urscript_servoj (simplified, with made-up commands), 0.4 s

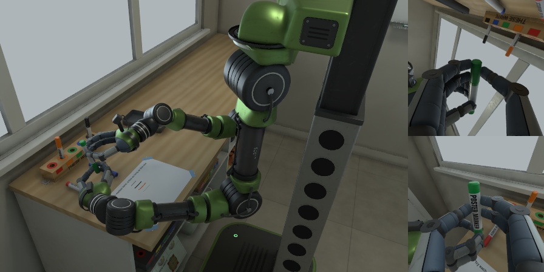R joints -48 17 98 43 -46 60, 531 316 965, 78 58 -24, 60 -80 0, 9, tips 0 -14 142, 12 13 144, -12 13 144. L joints 43 -6 108 73 -60 -150, 520 315 897, 59 -80 0, 78 58 -24, 9, tips 0 13 144, 12 -14 145, -12 -13 145. Torso joints 518. Base. Camera -69 916 1583, 30 -76 -57, -92 -39 4
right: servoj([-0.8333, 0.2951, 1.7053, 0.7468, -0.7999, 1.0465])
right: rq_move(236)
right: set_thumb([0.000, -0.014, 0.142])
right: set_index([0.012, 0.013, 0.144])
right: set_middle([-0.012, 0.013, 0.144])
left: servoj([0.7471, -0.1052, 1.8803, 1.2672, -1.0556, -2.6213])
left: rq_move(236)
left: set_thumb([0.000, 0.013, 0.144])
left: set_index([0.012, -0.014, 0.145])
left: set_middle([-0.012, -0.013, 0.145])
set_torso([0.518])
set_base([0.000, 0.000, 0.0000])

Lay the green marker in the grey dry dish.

right: servoj([-0.8365, 0.2716, 1.6859, 0.7545, -0.7885, 1.0439])
right: rq_move(255)
right: set_thumb([0.000, 0.022, 0.116])
right: set_index([0.012, -0.017, 0.127])
right: set_middle([-0.012, -0.017, 0.127])
left: servoj([0.7464, -0.1088, 1.8761, 1.2871, -1.0395, -2.6214])
left: rq_move(255)
left: set_thumb([0.000, -0.028, 0.112])
left: set_index([0.012, 0.020, 0.126])
left: set_middle([-0.012, 0.020, 0.125])
set_base([0.000, 0.000, -0.0001])
